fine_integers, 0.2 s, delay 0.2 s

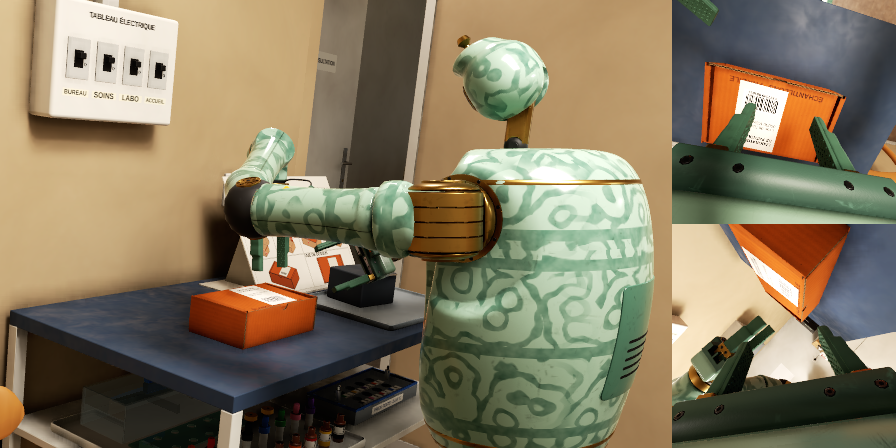R 446 -82 1018, 45 82 -34, -59 -1 -81, 78. L 513 26 1025, -13 0 -99, 0 100 0, 65. Base. Camera -373 1201 1317, 53 -84 -14, -83 -55 12
44629,-8153,101827,-16657,9528,262,7800,51288,2618,102454,39,-30112,-61,6517,0,0,0

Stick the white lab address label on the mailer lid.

45924,-11907,105017,-16535,9256,14,7996,52392,10519,105779,43,-30305,-65,8017,19,4,0
